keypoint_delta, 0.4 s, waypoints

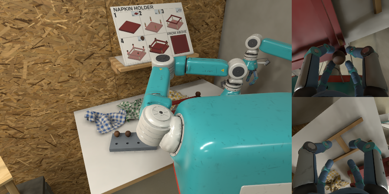R 524 430 912, 0 100 0, -79 0 -61, 51, tips 0 -32 123, 32 0 123, 0 32 123, -32 0 123. L 346 476 676, 0 100 0, 69 1 72, 36, tips 0 24 123, 25 0 123, 0 -25 123, -24 0 123. Base. Camera 603, -2 49 87, 100 4 0

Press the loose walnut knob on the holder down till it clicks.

R500500500496500497504500503t500500500i500500500m500500500r500500500 L498482501504501501497500494t500500500i500500500m500501500r500500500 B500500500
